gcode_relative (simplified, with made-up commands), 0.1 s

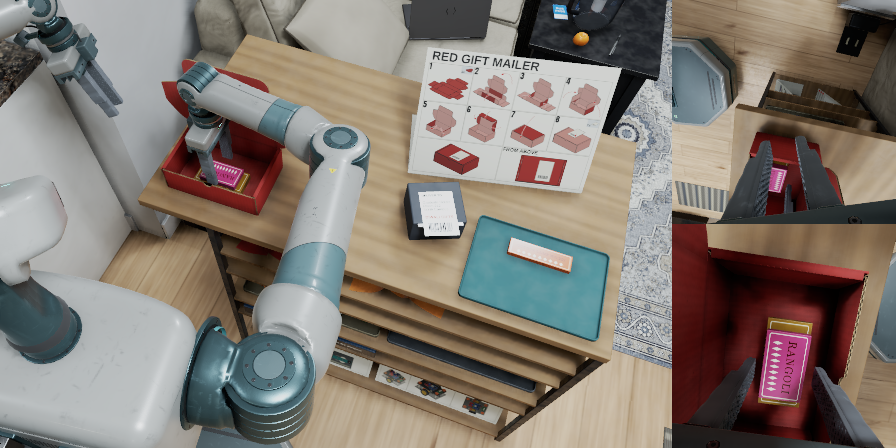R 641 67 919, 0 0 -100, -99 13 0, 68. L 665 300 1041, -5 -34 -94, 97 20 -12, 29. Base. Camera -106 -340 2003, 51 9 -85, 21 -98 3

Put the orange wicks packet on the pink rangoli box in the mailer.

T1 G91 G1 X-2.8 Y-15.5 Z17.3
